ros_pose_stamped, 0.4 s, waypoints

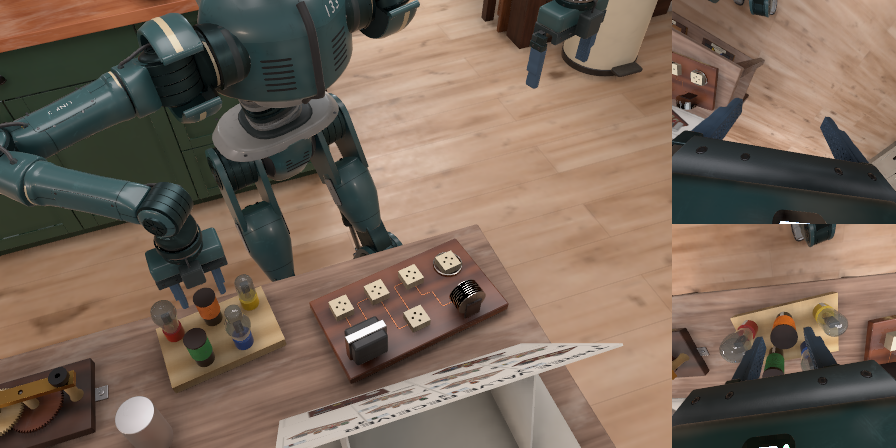R 321 -358 104, 0 -1 -100, 16 99 -1, 54. L 411 328 294, 0 0 -100, 0 100 0, 110. Base. Camera 922 -418 884, -57 31 -76, 55 83 -7
right_pose: {position: {x: 0.3207, y: -0.3582, z: 0.1044}, orientation: {x: -0.082, y: -0.997, z: 0.004, w: 0.000}}
right_gripper: {position: 0.0538}
left_pose: {position: {x: 0.4114, y: 0.3278, z: 0.2944}, orientation: {x: 0.000, y: 1.000, z: 0.000, w: 0.000}}
left_gripper: {position: 0.1100}
base: {forward: 0.0000, left: 0.0000, turn_left: 0.000}

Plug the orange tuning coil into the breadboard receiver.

right_pose: {position: {x: 0.3208, y: -0.3583, z: 0.0694}, orientation: {x: -0.082, y: -0.997, z: 0.005, w: 0.000}}
left_pose: {position: {x: 0.4115, y: 0.3278, z: 0.2943}, orientation: {x: 0.000, y: 1.000, z: 0.000, w: 0.000}}
